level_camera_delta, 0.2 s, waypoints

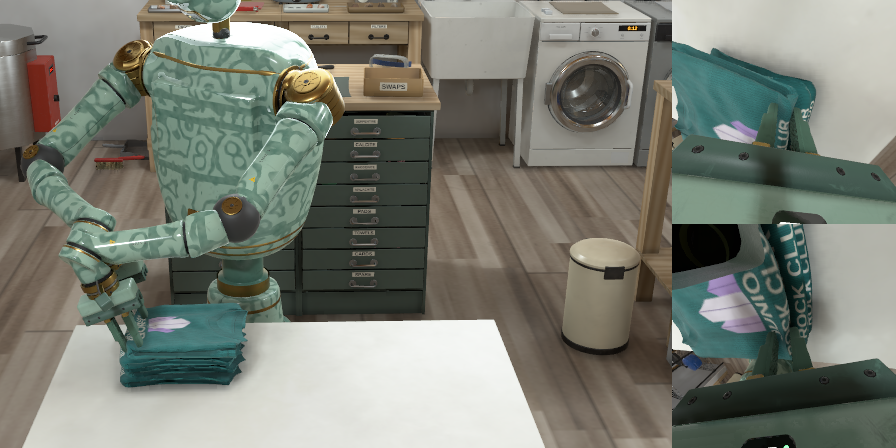R -406 939 1767, 34 94 2, -94 34 -6, 17. L -394 938 1648, 35 94 2, -93 35 -7, 18. Base. Camera 1803, 0 38 92, 100 -1 0

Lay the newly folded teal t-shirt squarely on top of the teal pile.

R503499500500500500495 L503499500500500500495 B500500500
